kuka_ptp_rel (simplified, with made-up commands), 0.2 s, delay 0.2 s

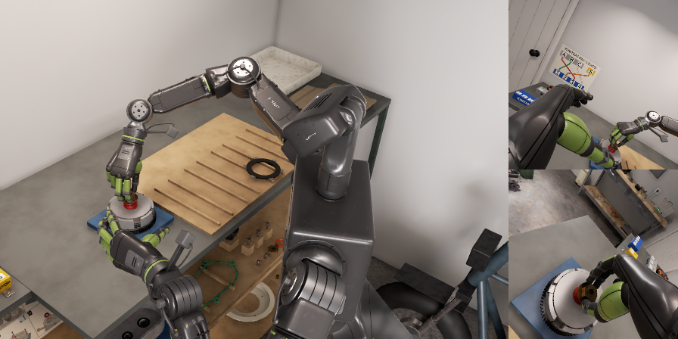R joints -63 136 46 80 152 -54 -73, 525 -224 109, -1 0 -100, 19 98 0, 26, tips 15 26 124, 24 68 125, 7 67 125, -10 40 66, -22 39 59. L joints 23 46 -3 140 65 -50 80, 407 108 304, 16 -96 -24, -97 -10 -24, 96, tips 15 12 123, 21 -106 124, 4 -106 125, -13 -107 122, -28 -104 102. Torso joints 380. Base. Camera 135 987 1107, 4 -81 -58, -99 -11 9

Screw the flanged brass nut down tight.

R: PTP_REL {A1 1.74, A2 -0.60, A3 -1.83, A4 2.51, A5 -0.81, A6 3.93, A7 4.76}
R: GRIP(8.0)
R: SET_thumb({thumb_x 1.1, thumb_y 8.8, thumb_z -2.7})
R: SET_index({index_x -1.0, index_y -1.7, index_z -0.8})
R: SET_middle({middle_x 0.0, middle_y -7.5, middle_z -1.8})
R: SET_ring({ring_x 0.0, ring_y 0.0, ring_z -2.1})
L: PTP_REL {A1 -0.04, A2 0.02, A3 0.04, A4 -0.02, A5 0.06, A6 0.03, A7 -0.04}
